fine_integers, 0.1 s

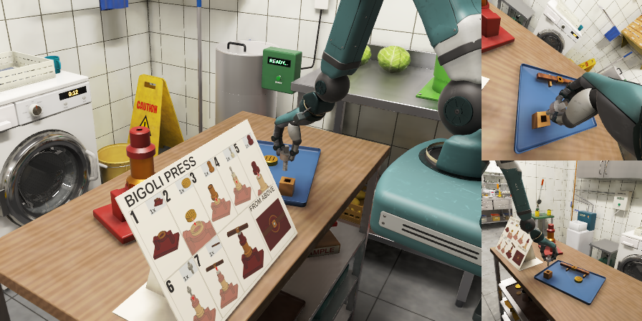R 480 -95 123, 0 0 -100, 97 -25 0, 24, tips 15 28 124, 22 67 125, 4 67 125. Base. Camera -86 809 617, 56 -70 -44, -78 -63 3
48002,-9450,12292,24868,19195,3,2403,1507,2812,12418,2153,6733,12532,445,6697,12494,0,0,0

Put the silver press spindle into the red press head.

49930,-6398,14984,24096,20157,2,943,1702,4691,11827,2067,5447,12140,478,5990,12283,3,0,-4
